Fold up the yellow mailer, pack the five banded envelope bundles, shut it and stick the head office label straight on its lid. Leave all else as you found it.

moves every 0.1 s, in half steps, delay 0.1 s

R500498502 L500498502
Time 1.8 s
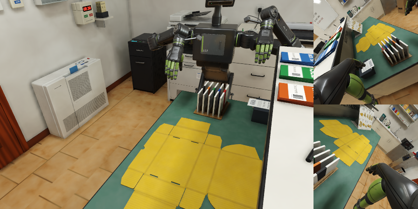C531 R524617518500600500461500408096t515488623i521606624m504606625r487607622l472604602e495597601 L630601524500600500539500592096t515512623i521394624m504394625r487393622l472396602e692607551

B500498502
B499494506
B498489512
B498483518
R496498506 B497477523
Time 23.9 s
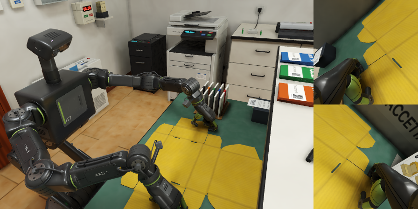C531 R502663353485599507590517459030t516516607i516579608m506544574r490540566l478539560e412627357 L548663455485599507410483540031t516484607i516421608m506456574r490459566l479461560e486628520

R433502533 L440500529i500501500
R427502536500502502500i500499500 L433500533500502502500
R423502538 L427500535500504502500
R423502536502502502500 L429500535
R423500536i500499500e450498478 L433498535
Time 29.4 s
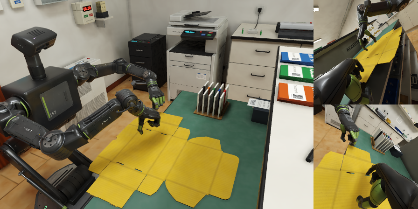C531 R489650443498600499577502564046t515506622i515589623m506544574r490540566l478539560e410626394 L493662494511588454479547586030t516484607i516421607m506456574r490459566l479461560e434633592

R525522538500480496500t500499501e521488544 L513502459
R512526521500488496500e509492519 L511496465
R504526504e500500500 L506496474
R498528500e497498492 L503496486
R496526498
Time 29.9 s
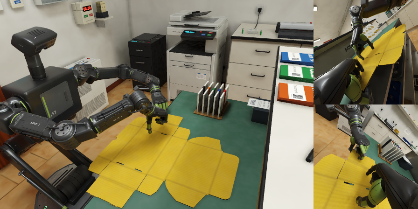C531 R495657452500600500566500575047t515504624i515590625m506544574r490540566l478539560e414624403 L497665485511588454479547586030t516484607i516421607m506456574r490459566l479461560e440640585

R496520498
R498514500
R498514500
hold
Ri501501500
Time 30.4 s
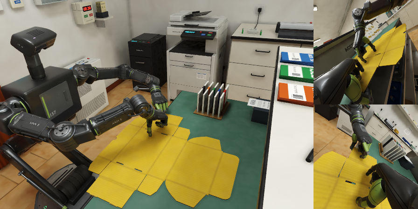C531 R495660452501600500566499575048t515503623i514589625m506544574r490540566l478539560e413625402 L497665485511588454479547586030t516484607i516421607m506456574r490459566l479461560e440640584

R496514498
hold
hold
Ri501501500 L498498498
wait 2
L500498498
Ri501501500
hold
L500492498500498500500
L502480498498494498500
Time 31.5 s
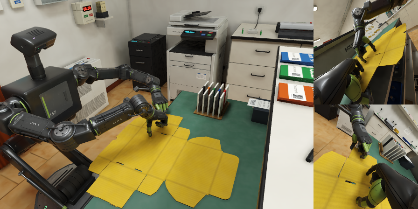C531 R495660452501600500566500575048t515504623i515589624m506544574r490540566l478539560e414625402 L497665485511588454479547586030t516484607i516421607m506456574r490459566l479461560e440640584

Ri501502500 L502462496496490498500
L503448492494484498500
Rt501501501 L497444484492480497500
L492442477492478497500
L486448469492478497500
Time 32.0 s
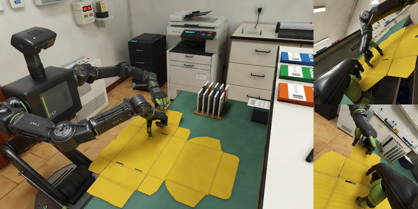C531 R495660452501600500566500575048t515504624i515589624m506544574r490540566l478539560e414625402 L498655483518586452470551581031t516485608i516421607m506456574r490459566l479461560e440636586

L483456461492480495500e511488493
Rt500501500 L486472471494486498500
Rt499501500 L496492494498496500500t501498499
Rt498501500i501502501 L507516517504510502500
L513538533508520505500
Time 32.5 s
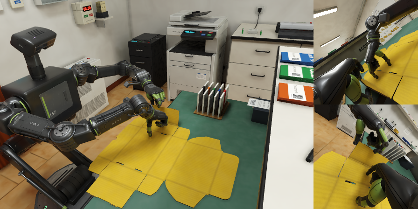C531 R495660452501600500566499575047t515504624i515590624m506544574r490540566l478539560e413625402 L496646477527583451460556573031t515485607i516421607m506456574r490459566l479461560e442633585

Rt498502500 L505540540508520505500
Rt498502500i501501500 L481528541506512502500
L467510536504504500500
L466500525502498500500t500501500
Ri501500500 L477498514
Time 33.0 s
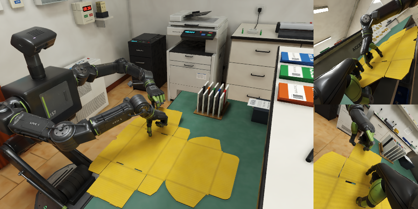C531 R495660452500600500566500575048t514504624i515591625m506544574r490540566l478539560e413625402 L493654487518586453469551580029t516484607i516421607m506456574r490459566l479461560e436630591

Rt498502500 L490500505
hold
hold
Ri500499500
hold
R498504496 L498486496504502502500t500501501i500500501
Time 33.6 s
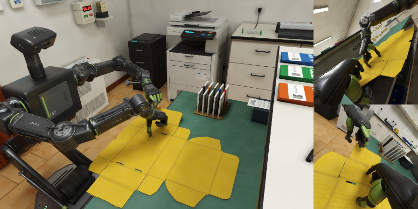C531 R495660453500600500566500575048t514504624i515591625m506544574r490540566l478539560e414625402 L490654489519586453468550580030t516484607i516421607m506456574r490459566l479461560e433628593

R498484496 L499466490510506503500
R496452494i500498500 L496444478518512505500t499503502i499498503
R493418491t502499500i500499500 L489426463525516508500t499502502
R478420472502504498500t503501500i500498500 L482436442526518506500t499502503i499497504e574500421
R460450445504508496500t503505500i500494500m500500499r500500498l501500499 L476470418520518502500t500502503
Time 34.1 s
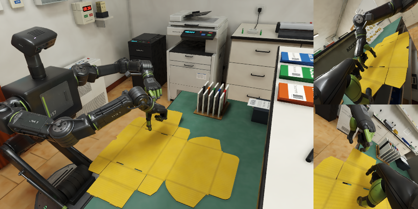C531 R494648451500600500566499575046t513505624i515589625m506544574r490540566l478539560e414620402 L489642483510593465474536589034t515487609i515419610m506456574r490459566l479461560e442630586

R448478424504510494500t501500498i500499497m499500500r500500499l501500500e451508410 L474496400514516501500t500502504i500498504
R442490417505510492500t501502500i500498500m500500499 L472508396512516501500i500499502
R442494421506510494500t500506500i500494500m500500498r500500499l500500498 L474512400512516499500t500502503i501498503
R442494423506510494500t500499497i500501498m501500500r500500501l499500500 L473512402510514499500i500499502
R442494421504510494500t500503500i500497499r499500500l500500499 L473510402510514499500t500501502i500498503
